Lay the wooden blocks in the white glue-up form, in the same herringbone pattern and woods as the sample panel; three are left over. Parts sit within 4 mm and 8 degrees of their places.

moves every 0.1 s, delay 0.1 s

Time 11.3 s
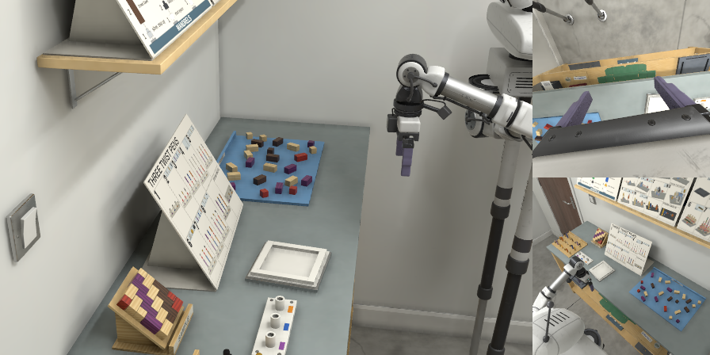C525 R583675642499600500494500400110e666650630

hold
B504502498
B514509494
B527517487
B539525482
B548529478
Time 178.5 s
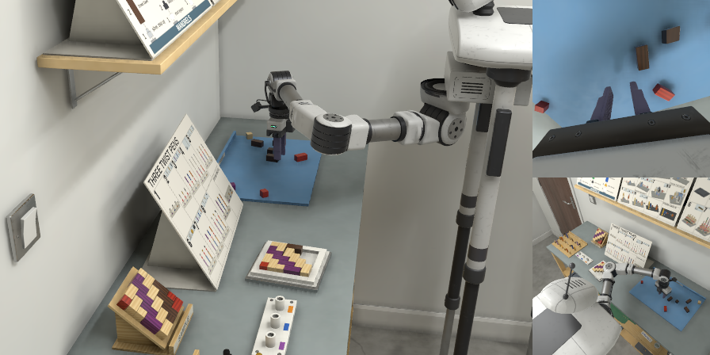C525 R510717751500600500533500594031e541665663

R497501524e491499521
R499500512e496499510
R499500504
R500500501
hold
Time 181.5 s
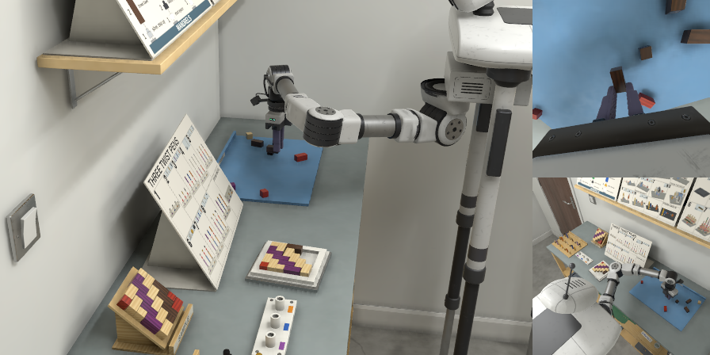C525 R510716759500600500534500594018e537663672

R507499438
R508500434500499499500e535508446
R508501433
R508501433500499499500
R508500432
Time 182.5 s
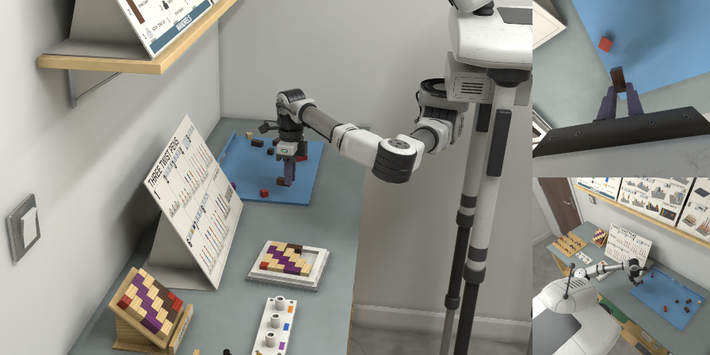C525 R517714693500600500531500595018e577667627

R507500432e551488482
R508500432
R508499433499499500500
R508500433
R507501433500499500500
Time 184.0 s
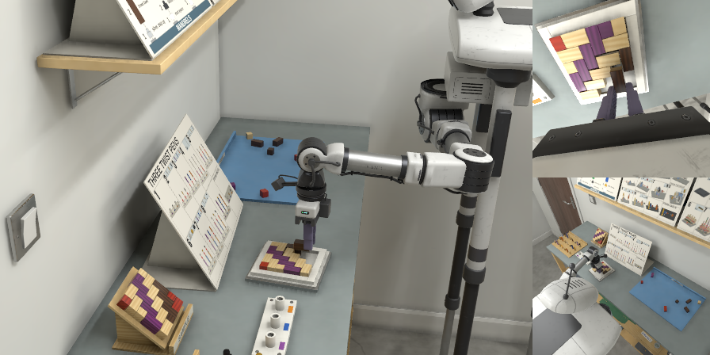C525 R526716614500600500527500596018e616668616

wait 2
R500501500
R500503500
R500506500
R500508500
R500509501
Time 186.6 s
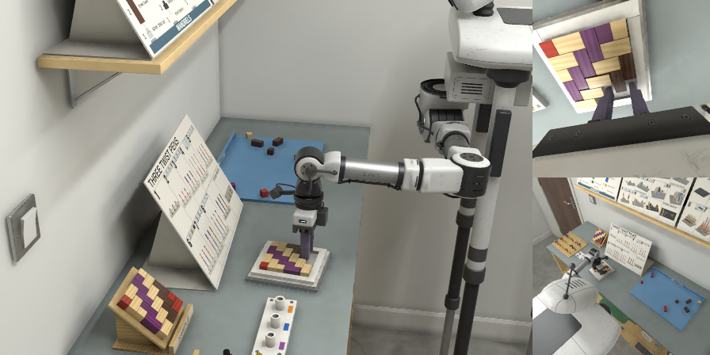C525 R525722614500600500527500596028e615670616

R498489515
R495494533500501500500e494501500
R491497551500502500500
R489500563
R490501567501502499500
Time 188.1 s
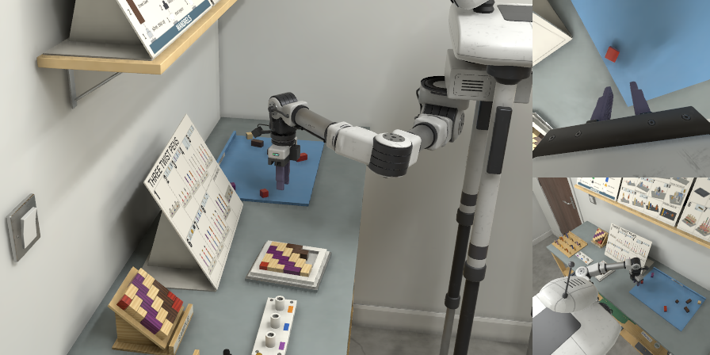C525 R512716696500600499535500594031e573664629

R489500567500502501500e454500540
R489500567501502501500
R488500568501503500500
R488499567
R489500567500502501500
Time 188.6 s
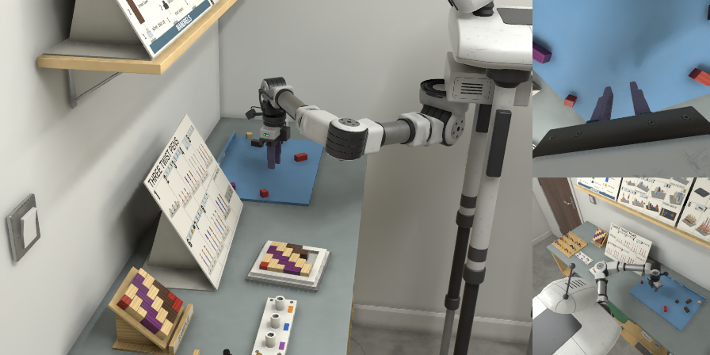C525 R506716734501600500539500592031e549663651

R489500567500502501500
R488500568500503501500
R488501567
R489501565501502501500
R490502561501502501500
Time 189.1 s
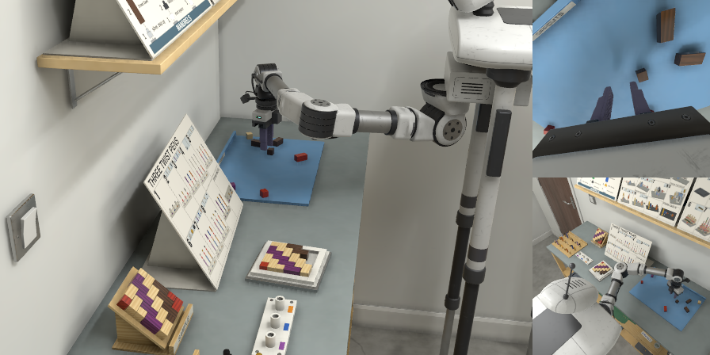C525 R500717768501600499542500591031e534662681

R491502551501502501500
R493502539
R495501523500501500500
R497501511
hold
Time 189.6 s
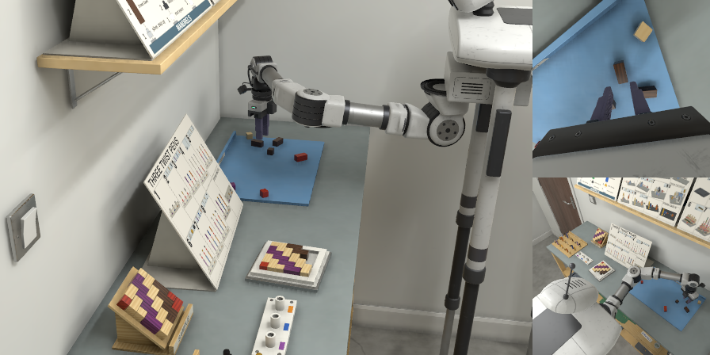C525 R497717789501600499545500589031e530662705

R499500500
hold
hold
R500500500
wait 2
R500504501
R500509502
R500513502
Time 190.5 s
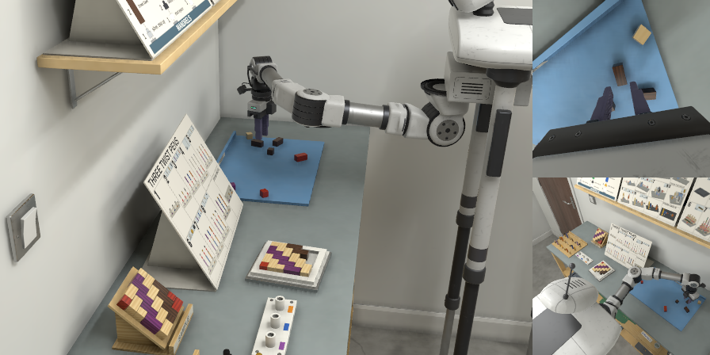C525 R497718789500600500545500589031e530663706

R500514500
R500511500
R500507500
hold
hold
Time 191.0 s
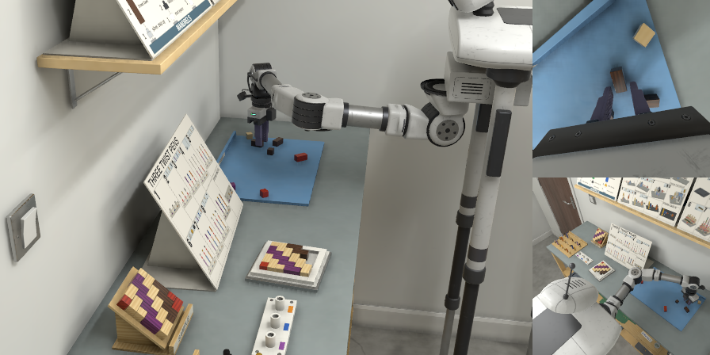C525 R497723790501600500545500589031e530665706

R500500500500501501469
hold
R500500500500500500500
hold
hold
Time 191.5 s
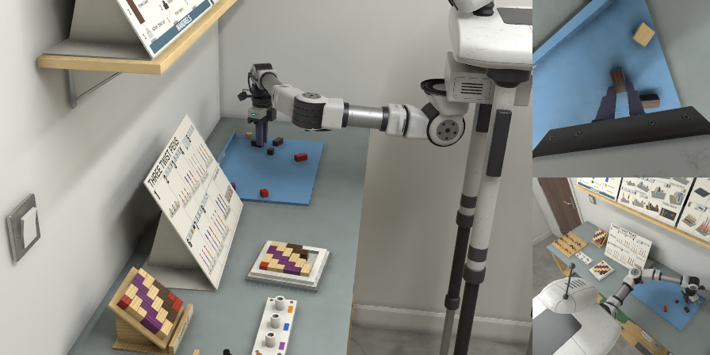C525 R497724790500600500545500589019e530665706

hold
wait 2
R500488500
R500477499
R501473493
R503480484e501494485
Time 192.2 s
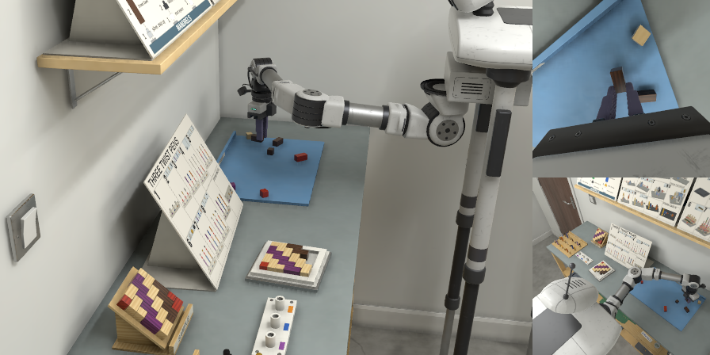C525 R497718790500600500545500589018e530663706

R506489466500499500500
R510497448500498499500
R512500434500497499500
R513500430
R513500429500498499500
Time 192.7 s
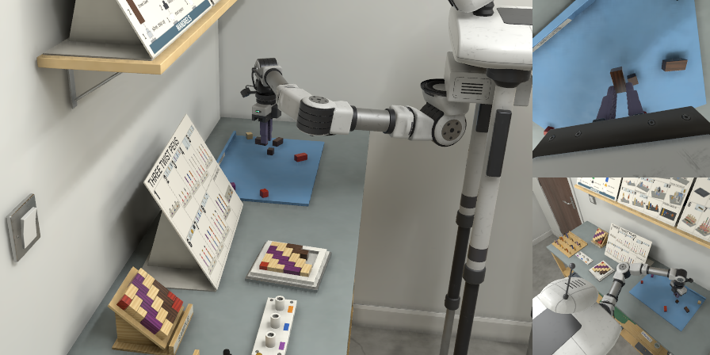C525 R500714770500600500543500590018e533661686

R514500429500498499500
R514501429500498499500
R514501429499498499500e536505442
R513501429499497499500
R513500429
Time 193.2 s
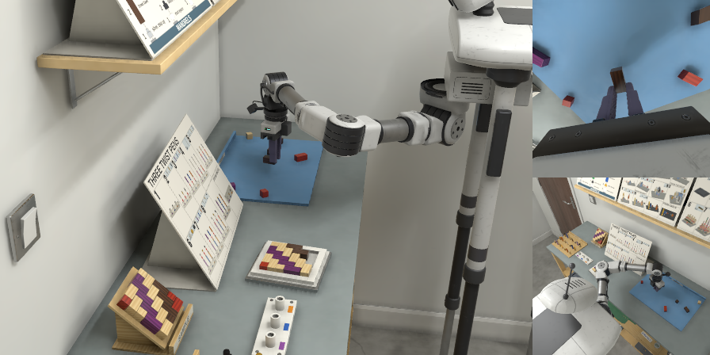C525 R507714734500600500540500592018e547662653

R513500429500498499500
R513500429500498499500
R513500430500497500500
R513500430e553509467
R513500430500498500500e553508472
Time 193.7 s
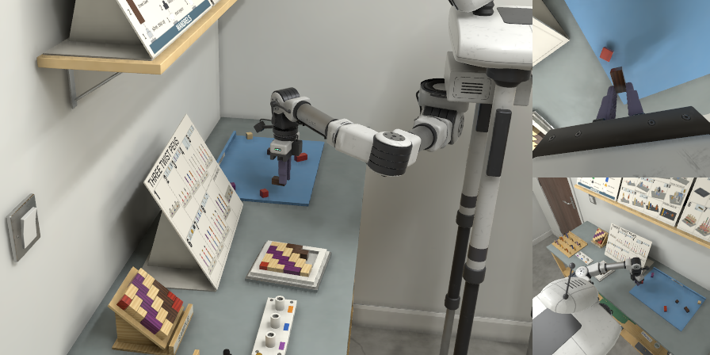C525 R513714698500600500536500593018e572664630

R513501430500498499500e550507478
R512500430499497499500
R513500430
R513500429500498500500
R513500430500498500500
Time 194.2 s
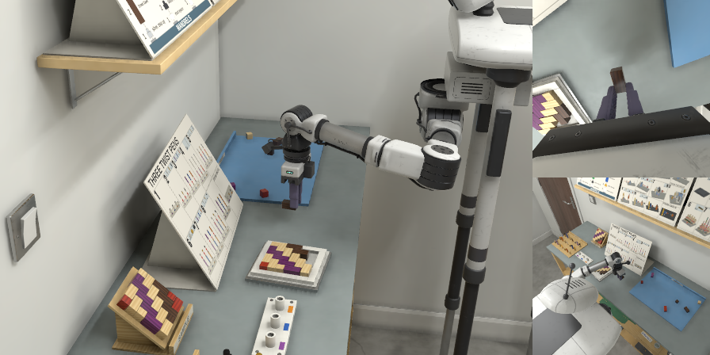C525 R521714658500600500532500595018e598667619

R512501430500497500500
R512502430
R512503432499498500500
R511503436499498500500
R509504448499498500500
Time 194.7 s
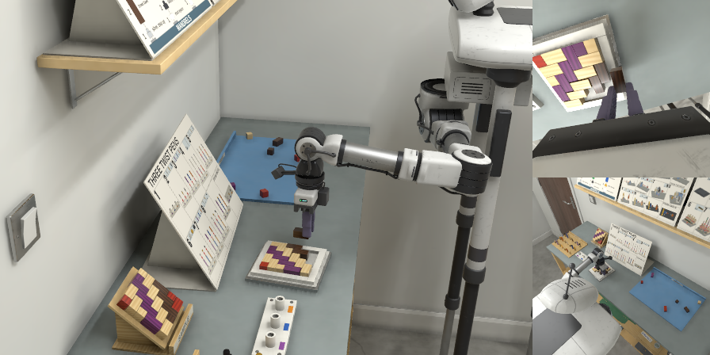C525 R527714623500600500528500596018e615668616

R507503460
R504502476
R502501488
R500500496
R500500499500499500500
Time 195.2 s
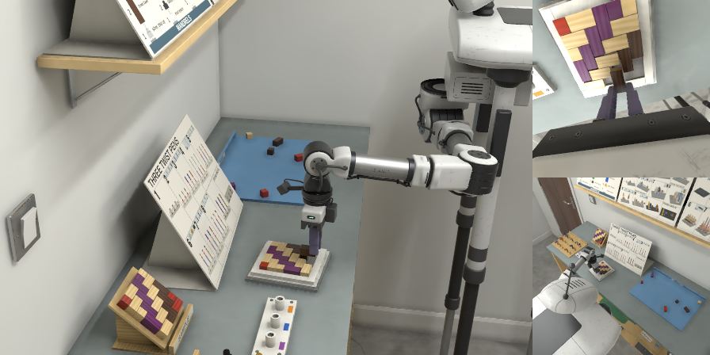C525 R530716608500600500527500596018e619669616

hold
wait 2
R500501500
R500502500e501504500
R500505500e501506500
R499506501e501505500
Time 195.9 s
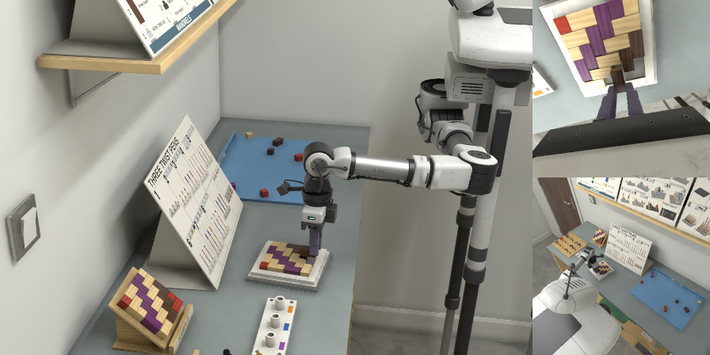C525 R530716608500600500526500596018e619669616

R499506501e500503500
R498505502e500502500
R497505501e499502500
R496503501e498501500
R498505501e499503500
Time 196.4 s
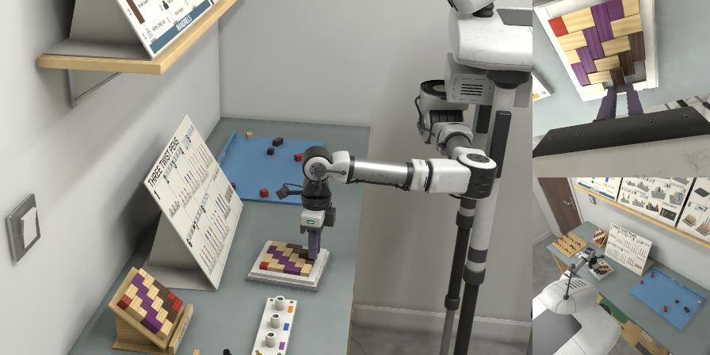C525 R529719608500600500526500596018e618671616

R499507501e501505500
R499508500
R499506500
R499504500
hold
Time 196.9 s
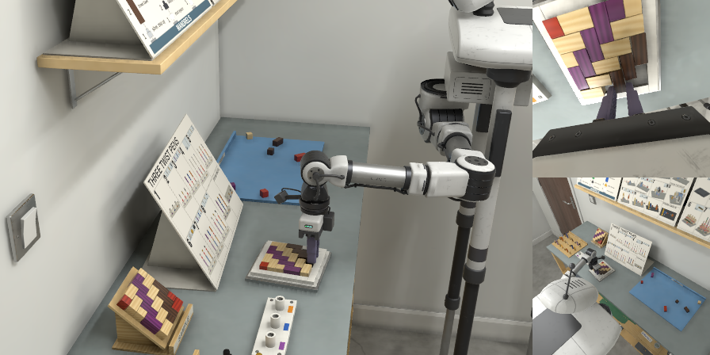C525 R528721608500600500526500597018e618672616

hold
hold
R499500501500501500510
hold
hold
R500500500
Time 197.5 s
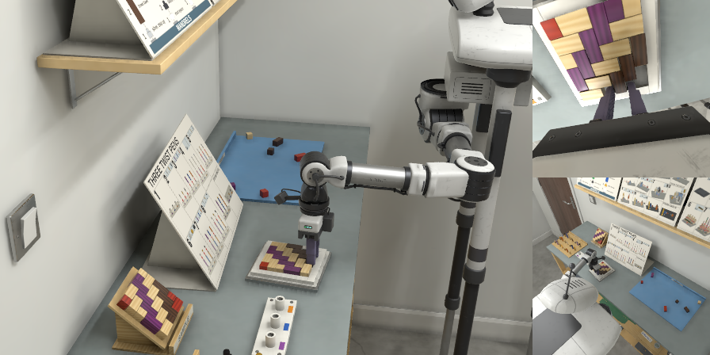C525 R528722609501600500527500596028e617673616

hold
hold
hold
R500493500
R500485501500499500503
R499484506500498500500
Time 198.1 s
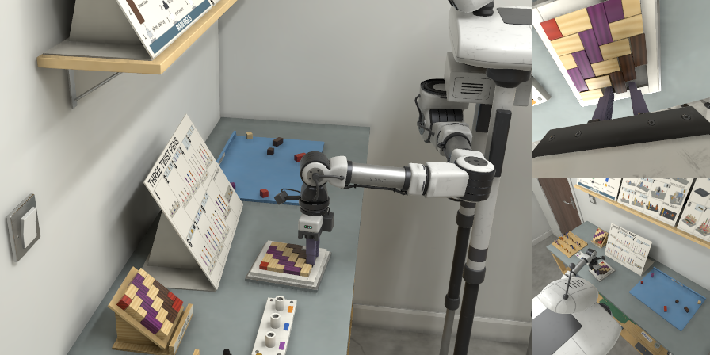C525 R528722609500600500527500596028e617672616

R498488515500496500500
R495494534500491500500
R492498553500486500500
R490500565500483500500
R490500569500482500500
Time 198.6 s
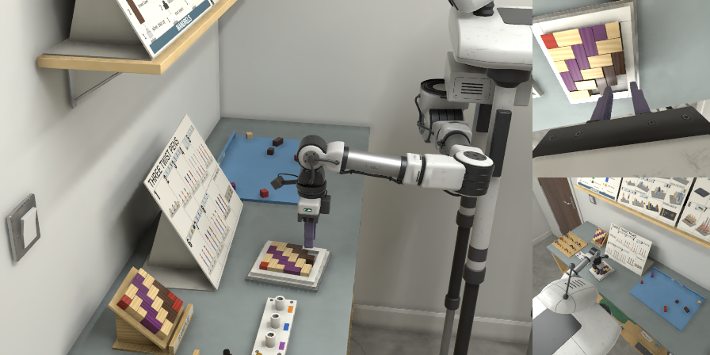C525 R526716621500600500515500599031e616669616

R490500569500482500500e476500502
R490500570500482500500e469500504
R490500570500481500500
R490501570500481500500
R490500569500481500500
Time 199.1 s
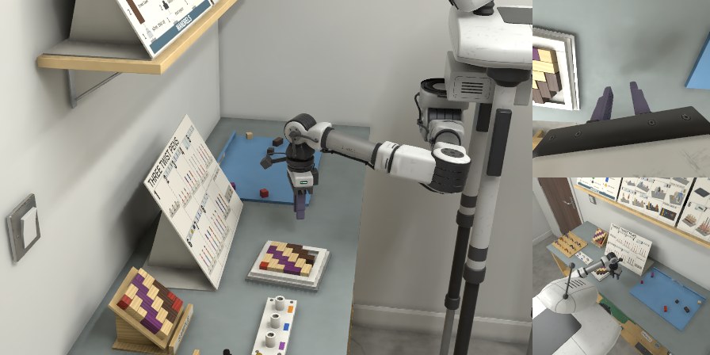C525 R521716657500600499483501599031e602668618

R490500570501481500500
R490500570501481500500
R490500570500481500500
R490500569500481500500e448493530
R490500569500481501500e448496535
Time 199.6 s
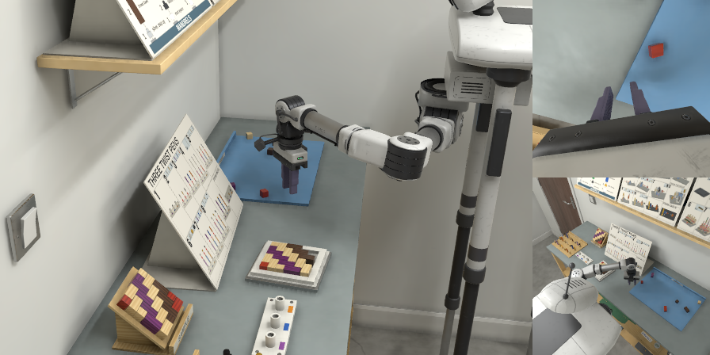C525 R517716689500600500455500589031e577664627

R489500569500481501500
R489499570500482501500
R489500570500482500500
R490500570500481500500
R489500569500481501500
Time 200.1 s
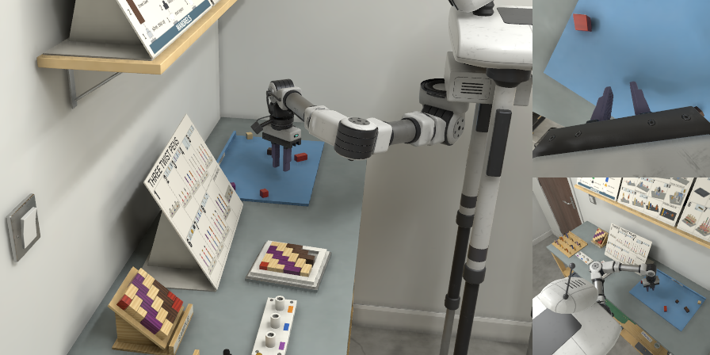C525 R511716725500600500428500570031e552660648

R490501569500481501500
R490502567501482501500e471502559
R490502563501483501500
R492502552501486501500
R494501540500490501500
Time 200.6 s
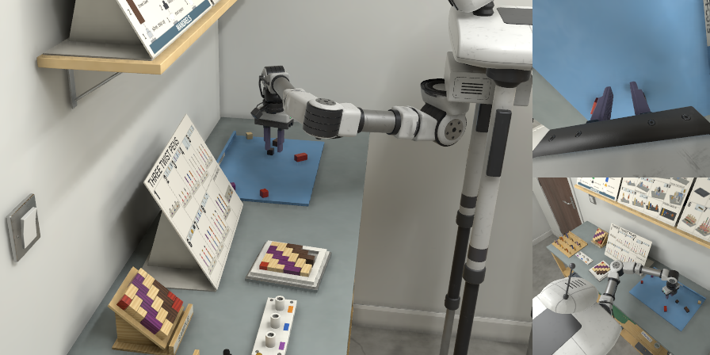C525 R506717763500600500408501540031e535659678

R496500524500494501500
R498500511500497500500
R499501503
hold
hold
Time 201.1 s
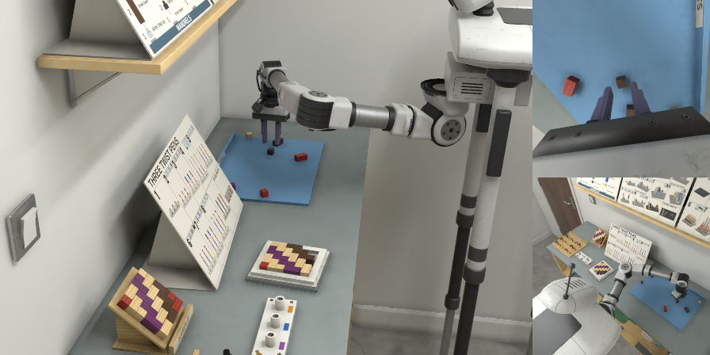C525 R504717775500600500405501530031e532659690

hold
hold
R499503500500499500500
R499507500
R500511500500499500500
R501511500
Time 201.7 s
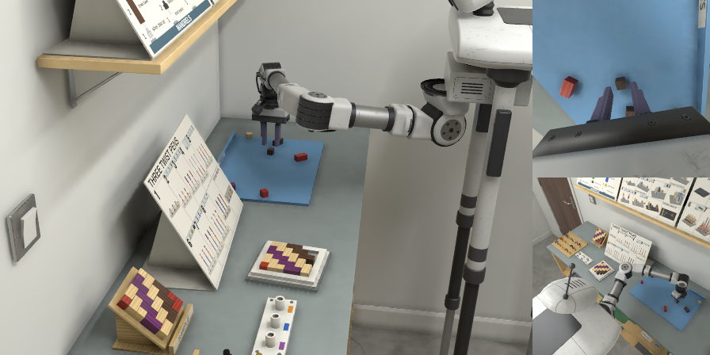C525 R504718775500600500404500530031e532659690

R500509500
R500505500
hold
R500501499
R500500499500500500469
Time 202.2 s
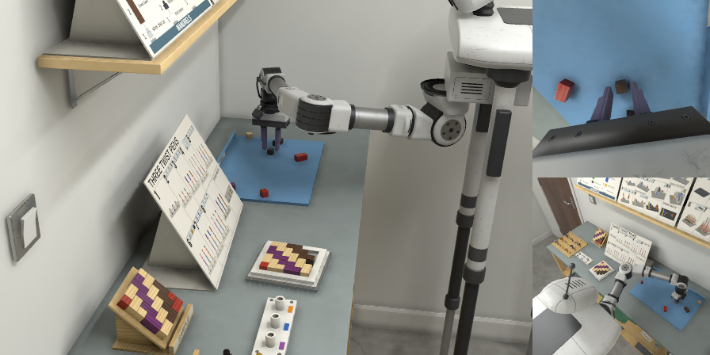C525 R504722775500600500404500529031e532661689

R500500500
hold
hold
hold
hold
hold
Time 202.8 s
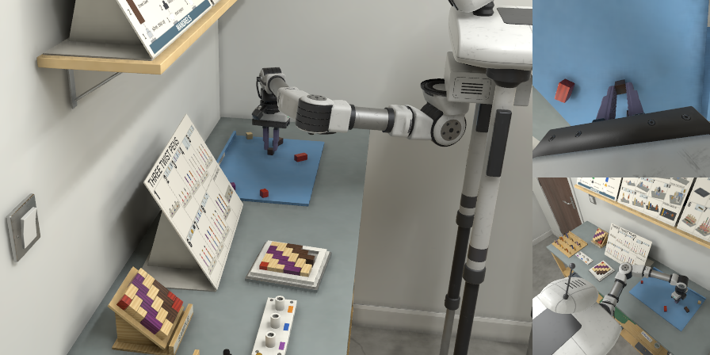C525 R504722775500600500404500529018e532661689

hold
R500488500
R500477499
R500474494500501500500
R502481485500503500500
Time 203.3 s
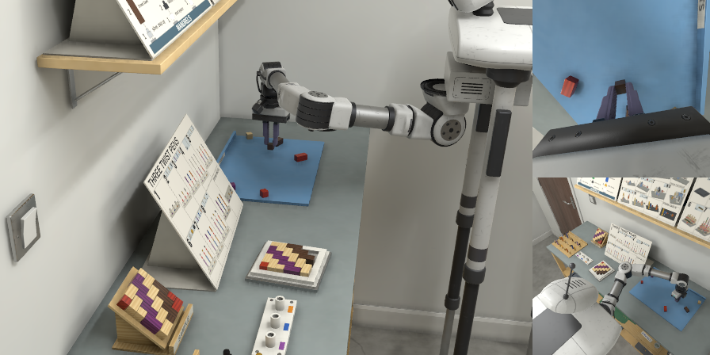C525 R504718775500600500404500529018e532659689

R504489467500508500500
R507495451500513500500
R508499439500516499500e519506444
R509500435500517499500
R509501434500517499500
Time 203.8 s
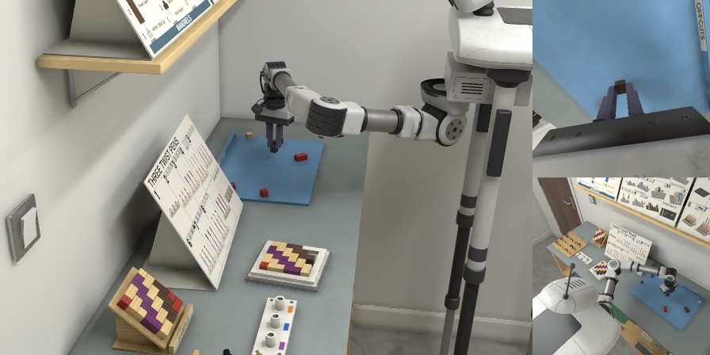C525 R507712753500600500412500547018e538657672

R510501434500517499500
R510500434500517499500
R509500434500517499500
R508500434500517499500
R509500434500518500500e544509461
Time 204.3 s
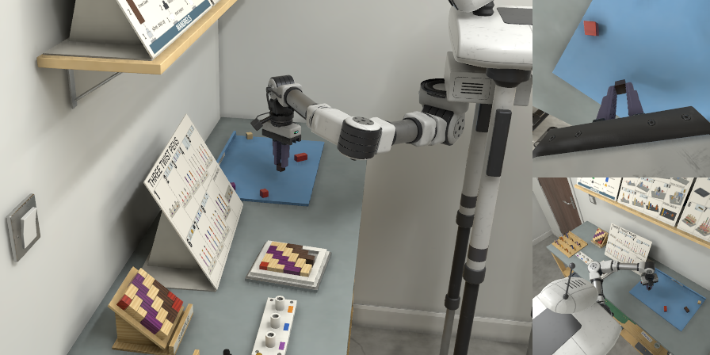C525 R512712719500600501430500571018e556660644

R509500434500518500500e547510463
R509500434500517500500e547511468
R509500434500517499500e546510473
R509501434499517499500
R508500434500517500500
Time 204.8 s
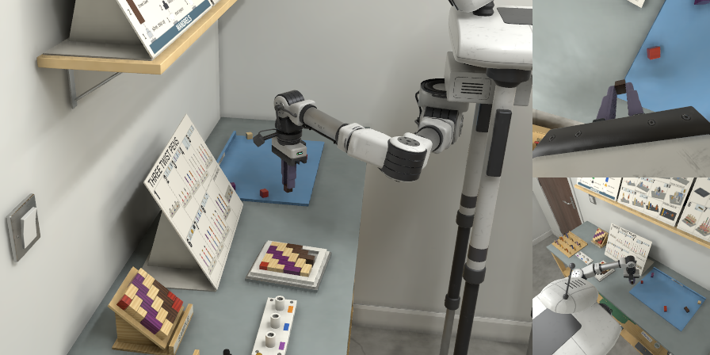C525 R516712685500600501455500589018e580665626

R508500435500517500500
R509500435500518500500
R509500434500518500500
R509500434500517500500e536494493
R509500434500517500500e530488496
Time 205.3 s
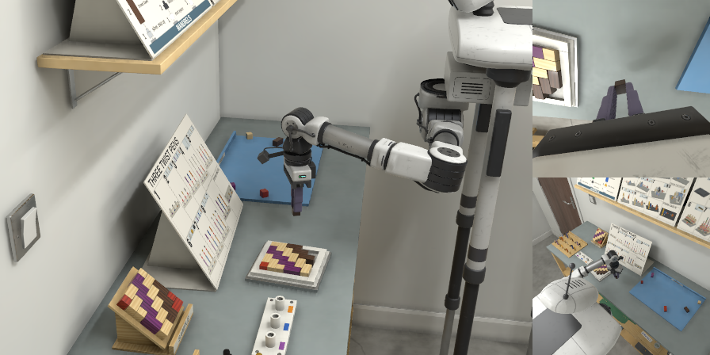C525 R520712651500600501484499599018e601668618

R508500434499517500500
R508502434499517500500
R508503436500517500500
R508504440500516500500
R507504450499513501500
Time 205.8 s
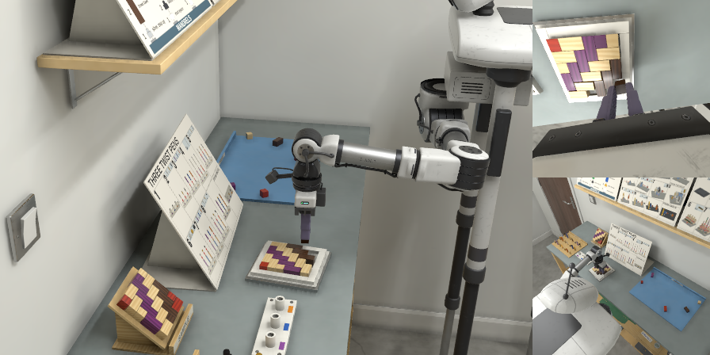C525 R525713618501600501514499599018e613666616

R505503462499510501500
R503502477500507500500
R501501489
hold
R500500499499500500500
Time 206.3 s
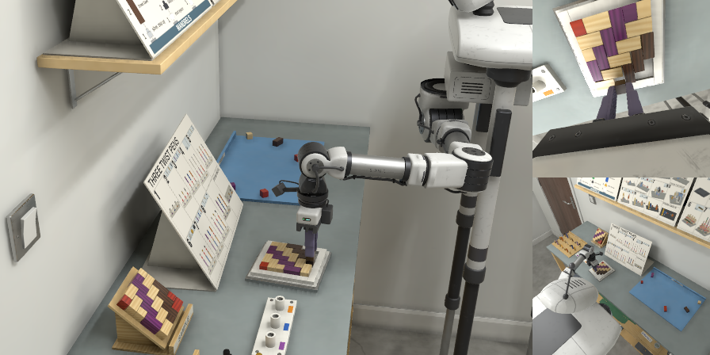C525 R527715604500600501526499596018e615667616

R500500500
hold
hold
R499501500
R499502500
R499505500
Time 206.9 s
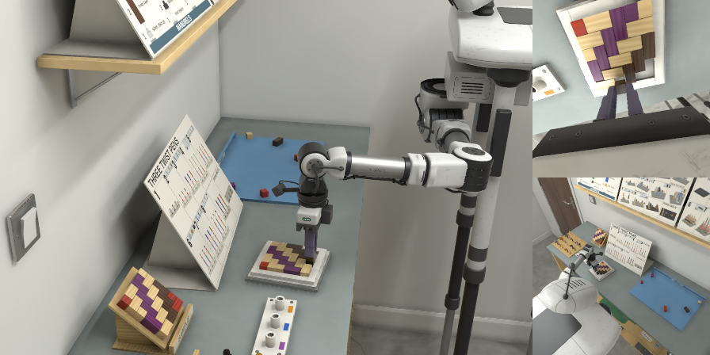C525 R527715604500600500526500596018e615667616

R500507500
R499507501
R498505501
R497503501
R497503500
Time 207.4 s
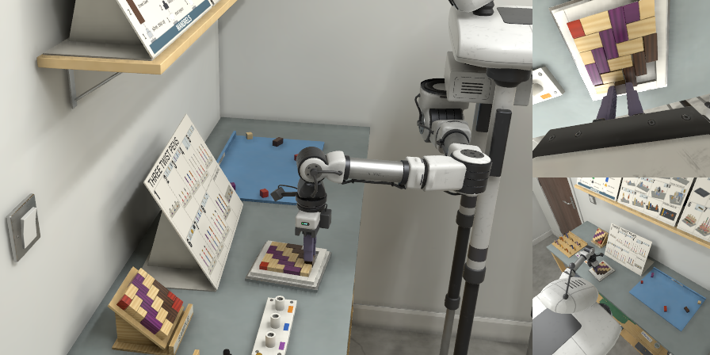C525 R526718604500600500526500596018e615668616

R499505500
R500507500
R500506500
R500504500
hold
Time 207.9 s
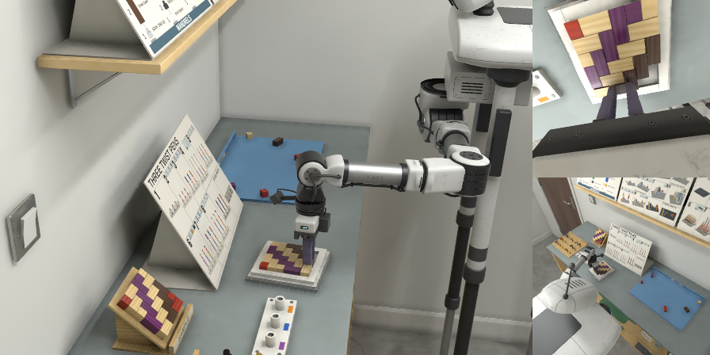C525 R526720604500600500526500596018e615669616

hold
hold
R500500500500501500510
R500500500500501500507
hold
hold
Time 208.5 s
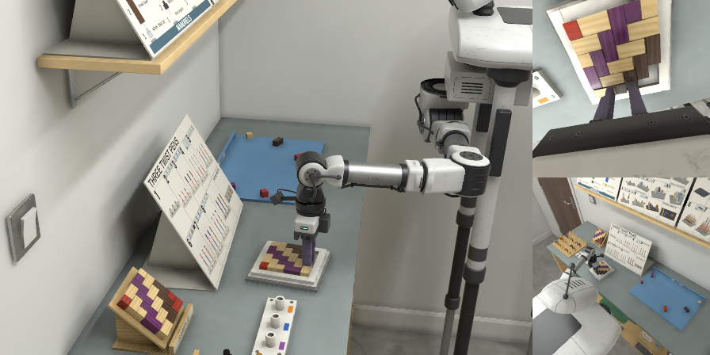C525 R526720604500600500527500596025e615670616

hold
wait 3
R500493500
R500486501500499500505
R500487506
R500495515500498500500
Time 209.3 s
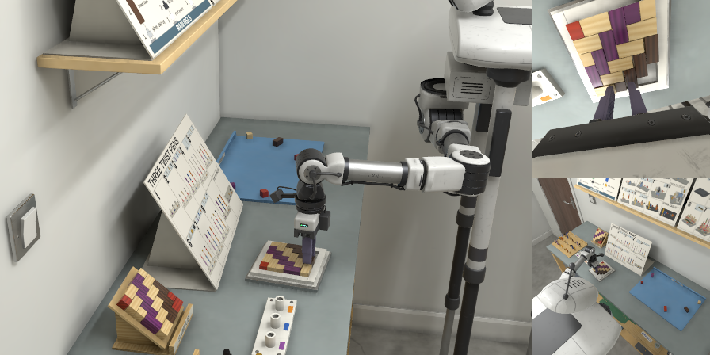C525 R526718604500600500527500596025e615668616

R501499533500496500500
R502500551500493500500
R503500563500491500500e500502500
R502500567500490500500e496502500
R502500568501491500500e489501501
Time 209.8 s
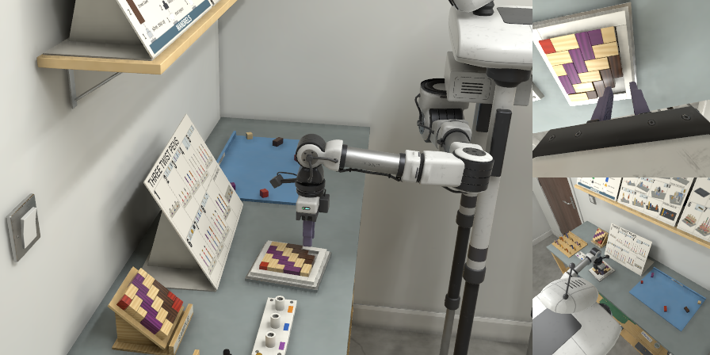C525 R526716623500600499518501598030e616667616

R502500568501491500500
R503501568501491500500
R503500569500490500500
R503500569500490499500
R502500568500491500500
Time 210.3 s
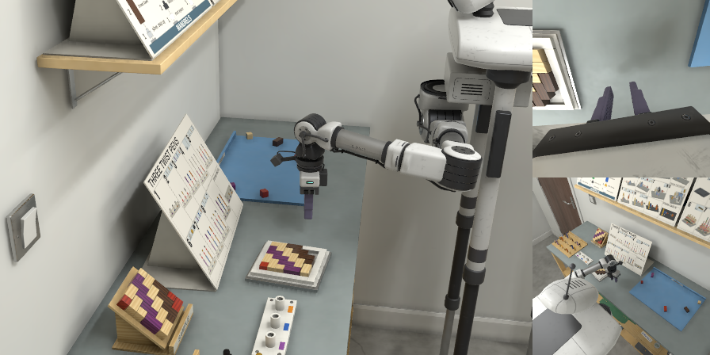C525 R528716658500600499501501600030e608666617

R502500568501491500500e459496510
R502500568501490500500e455496513
R502500568501490500500e451493518
R502500567500491500500e448492523
R503500567500491500500
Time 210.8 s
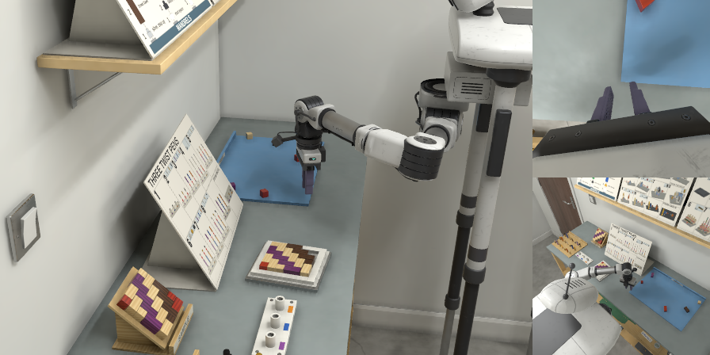C525 R529716693500600500484500599030e586662623

R503500567500490500500
R502500568500490500500
R501500568500491500500
R502500568501491500500
R502501567501490501500
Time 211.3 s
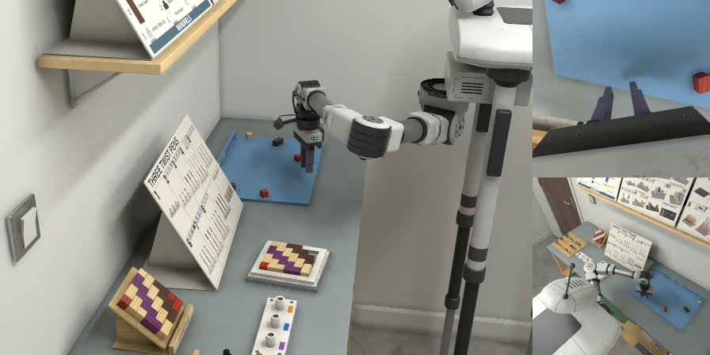C525 R530716727500600499469501595030e558657642

R502501565500491501500e460497556
R502502561500492501500
R502502551501493500500
R501502538501494500500
R500500523
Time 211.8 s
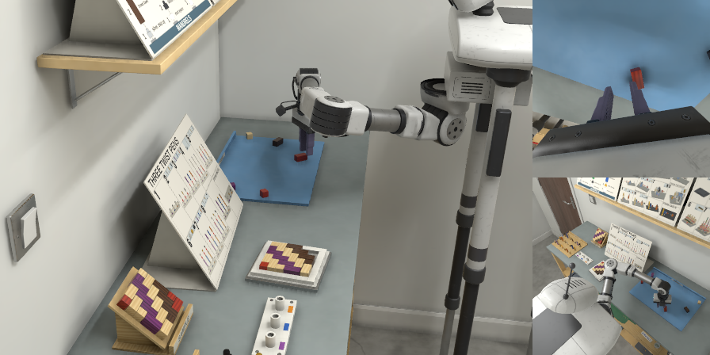C525 R532717759500600499454501589030e539654669

R500500511
R500500504500499500500
R500500501
hold
hold
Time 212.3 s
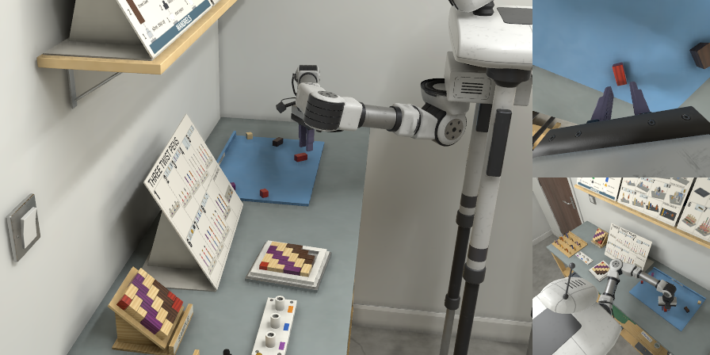C525 R532717766500600500451500587030e537654676

hold
R500505500
R499509501
R499513501
R499514500
R500512500
